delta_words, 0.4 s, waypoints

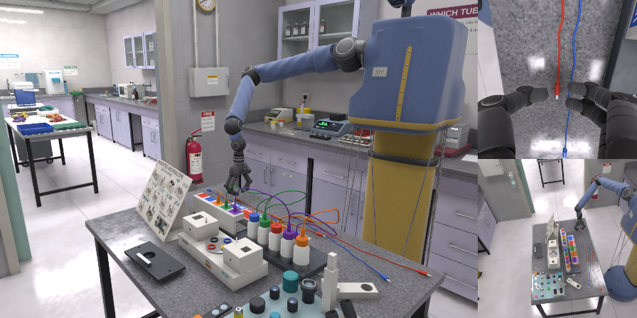R -2 643 1627, 1 100 0, -77 1 -63, 28, tips 0 -26 158, 15 25 160, -15 24 160. Base. Camera 690, 0 27 96, 100 1 0

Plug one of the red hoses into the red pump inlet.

R right 2 down 22 near 5 tipleft 1 close 7t500504500i500496499m500496499 B500500500
